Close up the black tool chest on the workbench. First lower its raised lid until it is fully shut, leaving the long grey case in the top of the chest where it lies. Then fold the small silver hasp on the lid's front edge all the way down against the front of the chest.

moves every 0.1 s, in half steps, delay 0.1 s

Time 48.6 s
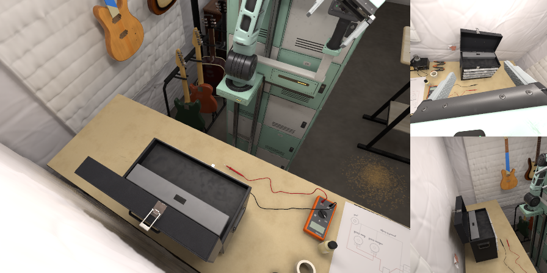C557 R571594387430545444428457555110e543585467

hold
R494502497498502498500
R482508488495504495500
R463516476493508489500
R441522465490514481500
R426530454485518476500e484500516
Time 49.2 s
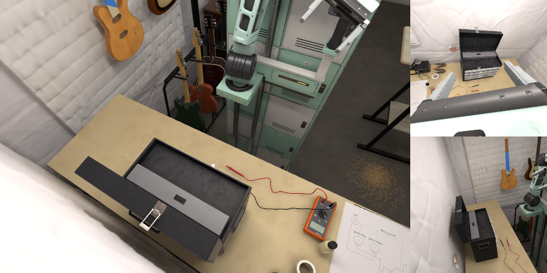C557 R565597383430547445429463560110e542585468

R415534446483520474500e477498507
R411536442483520474500e478498503
R411536442483520472500
R413536444483520472500
R411536444481520472500
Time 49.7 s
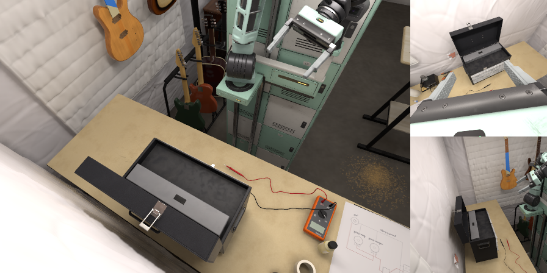C557 R542606369433555450435490576110e538584470

R411536442481520472500
R411536442483520472500
R413536442483520474500
R413536442483520474500
R412536440481522472500
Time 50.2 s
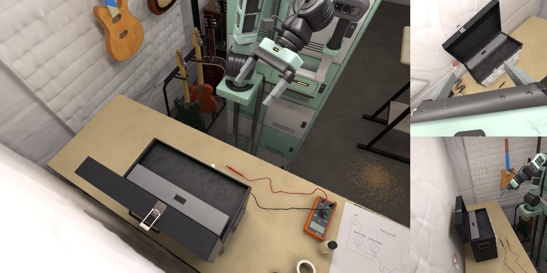C557 R519616353439563452452518586110e536584465

R413534442481522472500
R413534442481520472500
R413534442483520474500
R415534442483520474500
R412534440481520472500
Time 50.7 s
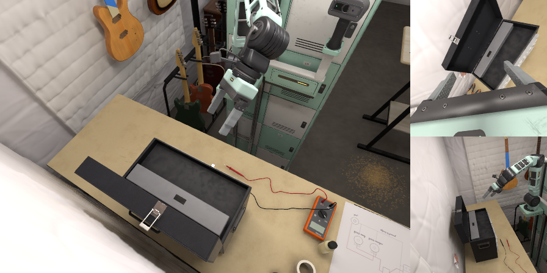C557 R495625338447570453476541588110e529583452

R413534442481520472500
R413534442481520474500
R415534442481520474500
R415534442483520472500
R412534440483520472500
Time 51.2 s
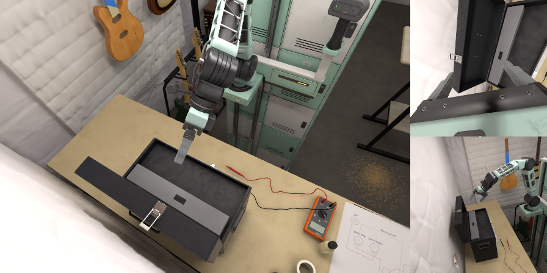C557 R472635322456574450505558581110e518585436

R413534442481520474500
R419530445481520474500
R425528448483518476500
R441520459486514482500
R460514472490510487500
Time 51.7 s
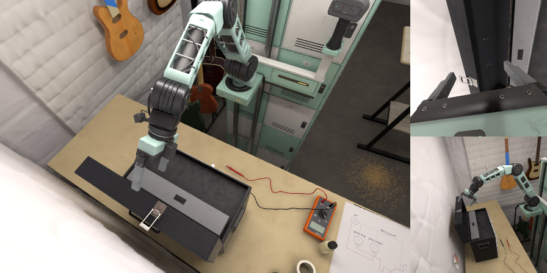C557 R450644307465576445533565568110e502594420

R480506486
R493502495498502498500
hold
hold
hold
hold
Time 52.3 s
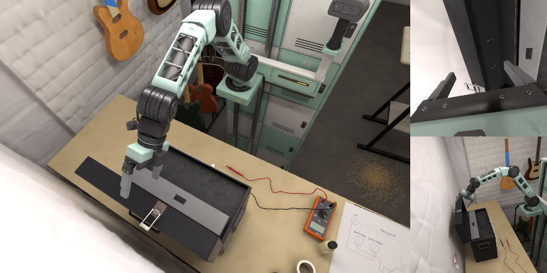C557 R445645304466576444539565565110e498597416

hold
R506496503
hold
R504496504
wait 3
R499510494
R494524485
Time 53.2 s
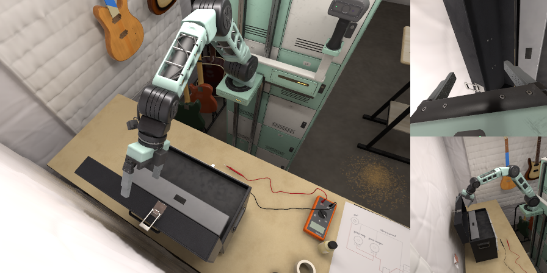C557 R446645304466576444539566565110e498597416

R487542471
R484552466
R486558469
R494552485
R510530515
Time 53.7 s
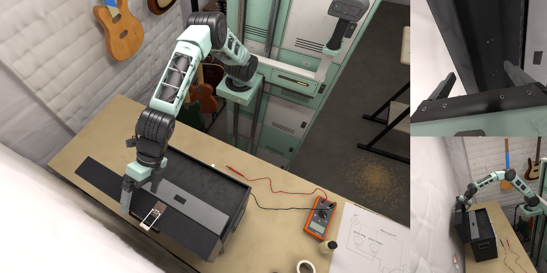C557 R442658297466576444539565565110e494603409

R527508545
R545500573
R553506588504500498500
R555518594
R555528592
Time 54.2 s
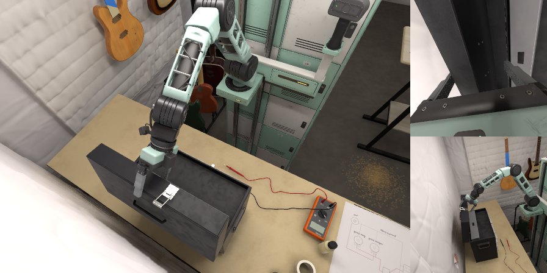C557 R450658310466574442538567564110e500595419

R555534590506500497500
R552538584
R550550581506500497500
R545558573
R532566553
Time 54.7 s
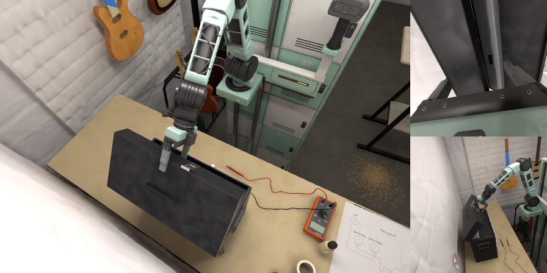C557 R463667332467576444539565565110e512587435

R522572534
R514566520
R512556517
R512550513
R510544513
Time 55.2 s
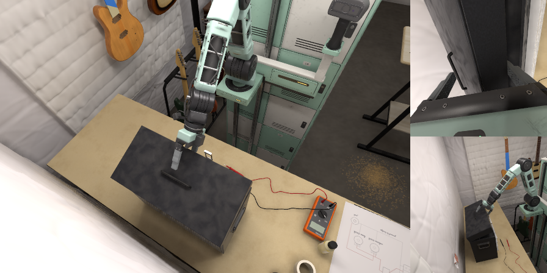C557 R467684339467576445539565566110e515587433

R510532513
R510524513
R510518513
R509512511
R507506509
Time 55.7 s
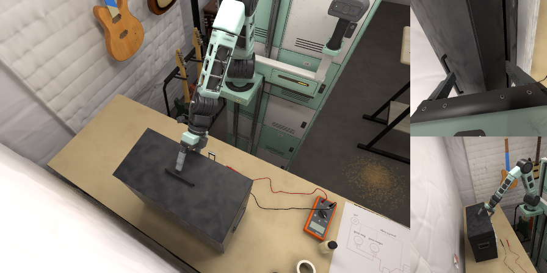C557 R469692342467576444539565566110e519588427

R505502505
R505502505
hold
R505502505
hold
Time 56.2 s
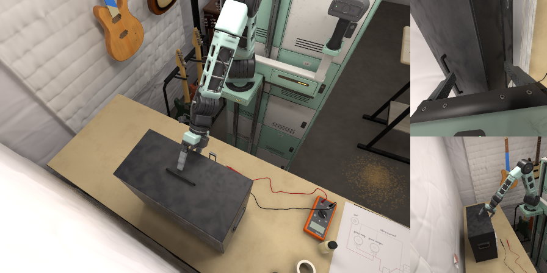C557 R469693343467576445539565566110e521588426

R505502505
R504500504
R505500505
R505500505
R507498511
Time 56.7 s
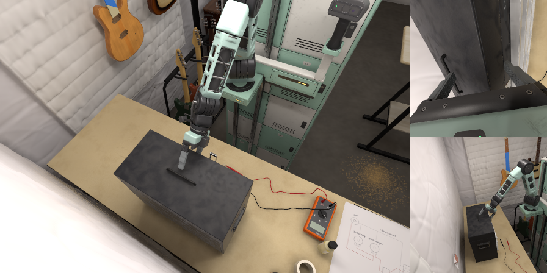C557 R470694344467576445539565566110e522588426

R510492515
R510476513502500500500
R509460507
R504448504502500498500
R504440498502500498500
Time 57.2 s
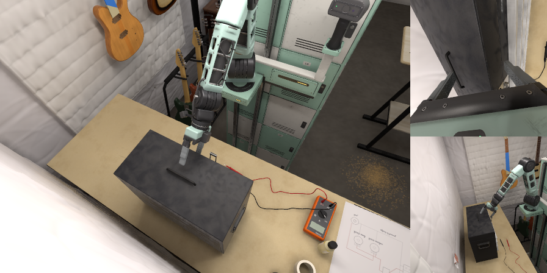C557 R472689346467577445539564566110e521586433

R504430496504500498500
R507438495
R507458495
R506476497502500500500
hold
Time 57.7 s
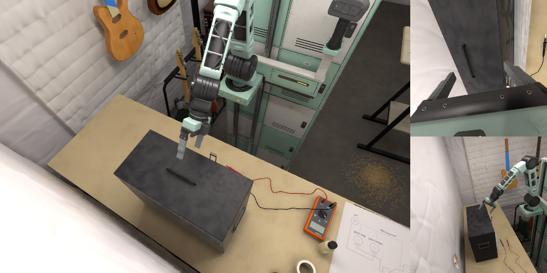C557 R472675345468579447540562567110e520584443

R502496500
hold
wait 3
R500500500
hold
hold
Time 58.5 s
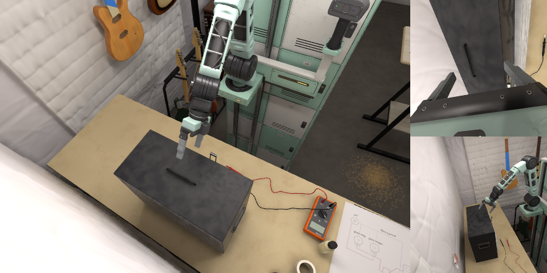C557 R472674345468579447540561568110e520584443

hold
R505500487
R511502471
R519504453
R524506447
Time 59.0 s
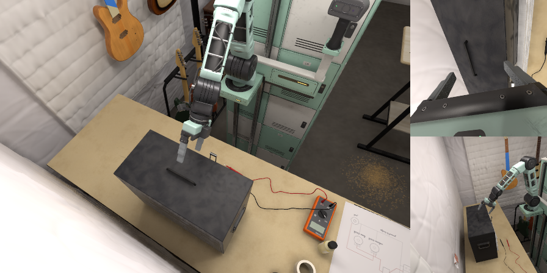C557 R473675341468579448540561568110e519585440

R535506456
R543506473
R540504501
R531504523
R524508533
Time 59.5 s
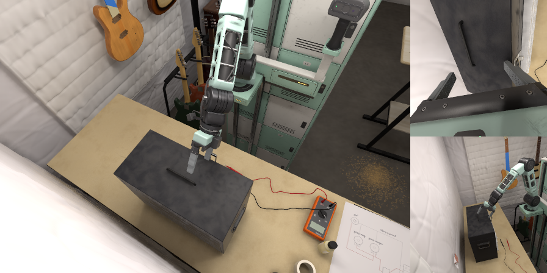C557 R482677334468579448540561568110e519586434

R522514534
R518522530
R515528524
R512536517
R507538509
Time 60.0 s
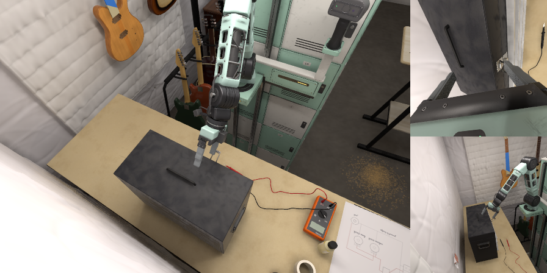C557 R486682341468579447540562568110e522585438

R502538500
R497536490
R492528485
R490518483
R490510485
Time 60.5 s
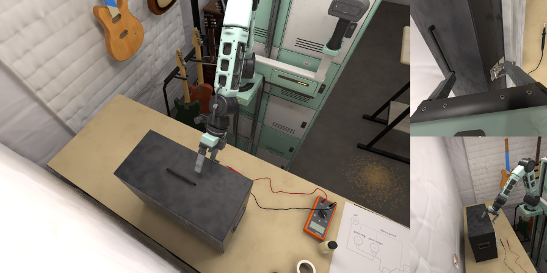C557 R485691339468579447540561568110e522587431

R493504489
R495500491
R495498491
hold
hold
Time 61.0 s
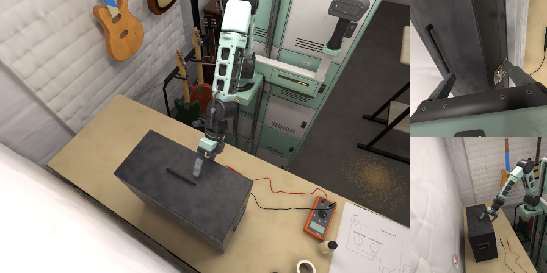C557 R484693337469580448540560569110e521588427

hold
R502488502
R510480513
R517464526
R518450532
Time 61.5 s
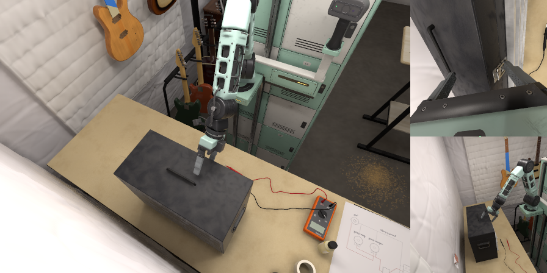C557 R485691339468579448540561568110e521587429

R511428525
R506414515
R503412510
R503422510
R503440506
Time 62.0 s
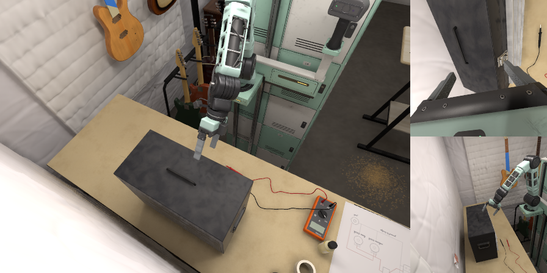C557 R487672343468579447540562568110e524584445

R502460504
R500478502
hold
hold
hold
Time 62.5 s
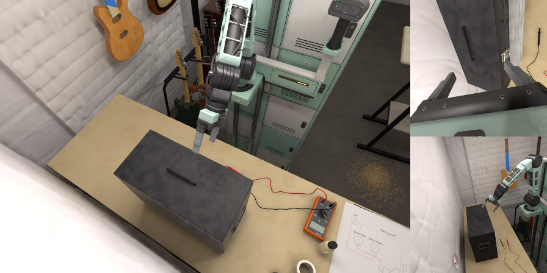C557 R486664344468579447540561568110e525583450

hold
hold
hold
hold
hold
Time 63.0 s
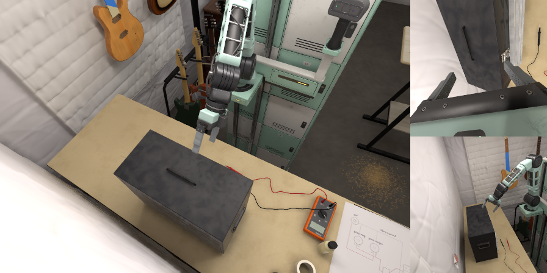C557 R486664344468579447540561568110e525583450

hold
hold
hold
hold
hold
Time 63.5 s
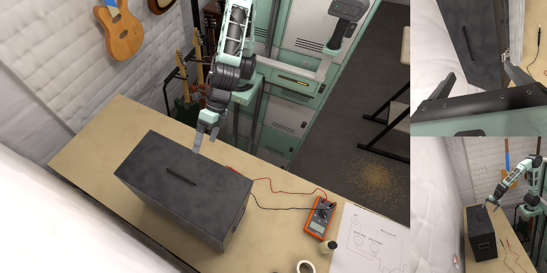C557 R486664344468579447540561568110e525583450

done
